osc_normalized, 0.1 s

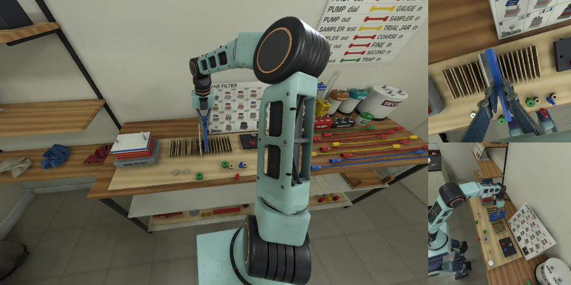R 560 94 170, 1 0 -100, -2 -100 0, 10. Base. Camera 0 124 639, 68 -9 -73, -14 -99 0

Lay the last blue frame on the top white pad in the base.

[-0.008, 0.036, 0.142, -0.029, -0.035, 0.042, 1.00, 0.000, 0.000, 0.000]
